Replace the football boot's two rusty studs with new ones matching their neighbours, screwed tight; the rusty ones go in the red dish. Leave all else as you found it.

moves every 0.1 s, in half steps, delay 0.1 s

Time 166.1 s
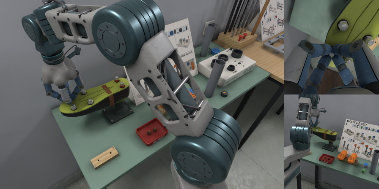C545 R439623368499600501504501400010t500486657i514500656m500515658r486500657e496538328

R500512500499614498500
R500510500499614498500
R501510502500614500500e498502501
R500510500500614500500
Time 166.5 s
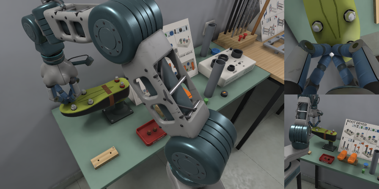C545 R439623368500600501430500429010t500486657i514500656m500515658r486500657e495537328

R500510500500614500500
R500510500497614500500
R501510502497614500500
R500510500500614500500
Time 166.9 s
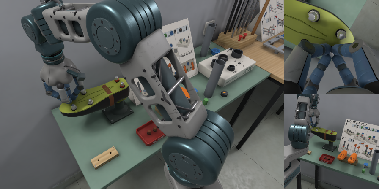C545 R439623368500600500400500493010t500486657i514500656m500515658r486500657e494536327

R500510500500614500500
R501510502500614500500
R501510502500612500500
R501510502500614500500
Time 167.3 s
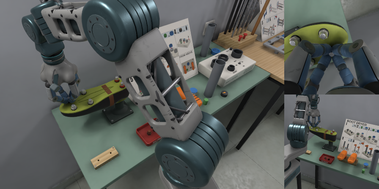C545 R439623368500600501427500568010t500486657i514500656m500515658r486500657e493535326

R501510502498614501500
R500510503498614501500
R500510503499614498500
R501510502499614498500e494500499
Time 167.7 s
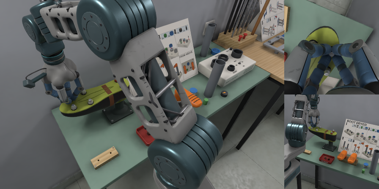C545 R439623368500600500500500600010t500486657i514500656m500515658r486500657e491534325

R501510502500614500500e496498498
R500512503500614500500e493498498
R500512503500616500500e491498494
R500512503500616500500e491500494
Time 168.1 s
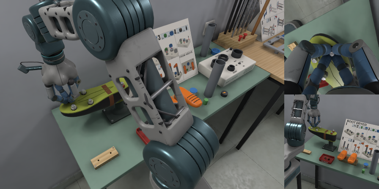C545 R439623368500600500573500569008t500487657i514500656m500514657r487500656e490533324

R500512503500616500500
R500512503499610498500
R501508502499584498500
R501504502499554498500
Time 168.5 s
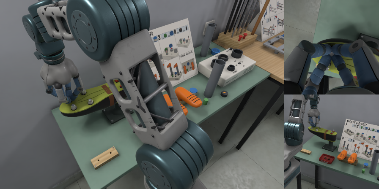C545 R439623368500600500600500497007t500487657i514500656m500513657r487500656e489533322

R501502502502528499500
hold
Rm500493497r504500498
hold
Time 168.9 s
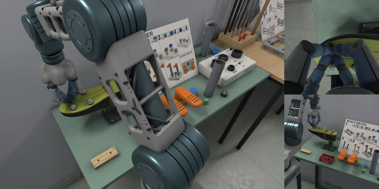C545 R439622368500600500598500480007t500487657i514500656m500513657r487500656e488533321

hold
R501504502500504500500t500503499i498500499m500496498r502500499
R501504502500508500500t500499500i500500499m500500499r501500500
R501502502t500498500i502500500m500502500r498500500
R501496502t500496500i504500500m500504500r496500500
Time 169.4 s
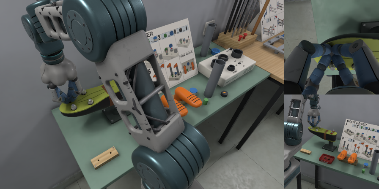C545 R439622368500600500597500476010t500485658i515500656m500514657r487500657e488532321

R500480503t500489500i512500501m500511500r488500500
R498460501t500477499i523500501m500522500r475500500
R500438500t500479500i521500501m500522501r478500501
R500422500
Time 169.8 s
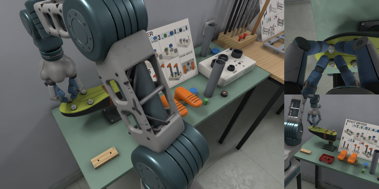C545 R439617368500600500597500476040t500469657i530500657m500528657r470500657e489531320

R500410500
R500408500
R500416500
R500428500
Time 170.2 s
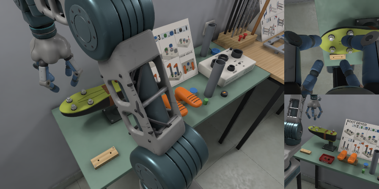C545 R439598369500600501597501476060t500460657i539500658m500539658r461500657e491529318

R500446500
R500464500
R500484500
R500496500
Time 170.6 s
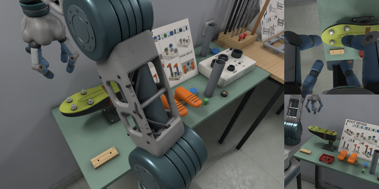C545 R439587368500600500597500476060t500460657i539500658m500539658r461500657e490530317

hold
hold
hold
hold
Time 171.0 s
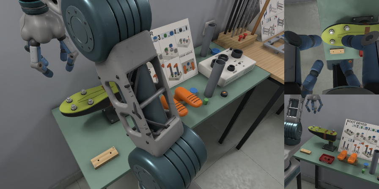C545 R439587368500600500597500476060t500460657i539500658m500539658r461500657e490530317

hold
hold
hold
hold
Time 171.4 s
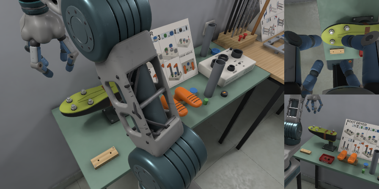C545 R439587368500600500597500476060t500460657i539500658m500539658r461500657e490530317

hold
hold
hold
hold
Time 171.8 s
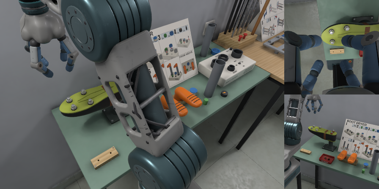C545 R439587368500600500597500476060t500460657i539500658m500539658r461500657e490530317

done
